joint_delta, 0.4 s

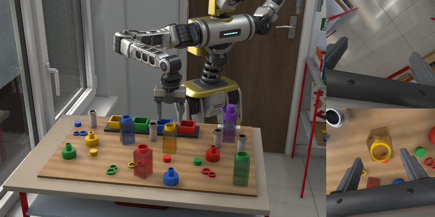R joints 123 82 -125 97 -86 88 -130, 390 -466 153, 0 0 -100, 60 80 0, 66. L joints 9 137 26 104 -33 105 -151, 277 294 455, 0 0 -100, 0 100 0, 110. Torso joints 476. Base. Camera 1627 -1169 847, -80 43 -42, 48 88 0

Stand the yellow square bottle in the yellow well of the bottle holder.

R428493478497484409503500 B500500500
